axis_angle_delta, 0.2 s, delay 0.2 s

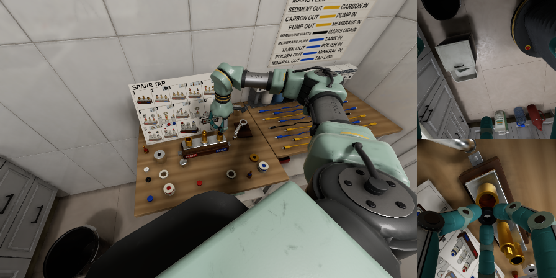R 485 -347 139, -1 1 -100, -30 95 1, 18, tips 0 -16 146, 15 9 146, -15 9 145. L 344 385 338, 0 0 -100, 0 -100 0, 142, tips 0 82 147, 71 -41 147, -71 -41 147. Base. Head -32 50. Camera 91 -40 652, 54 -34 -77, -53 -85 0

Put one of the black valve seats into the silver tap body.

right position: -0.1 0.0 -0.5; rotation: 0.65 -0.64 0.41 0.2; gripper: 0.3; thumb: 0.0 0.4 -0.2; index: -0.5 -0.4 -0.3; middle: 0.5 -0.3 -0.2
left position: 0.0 0.0 0.0; rotation: 0.17 -0.98 0.08 0.1
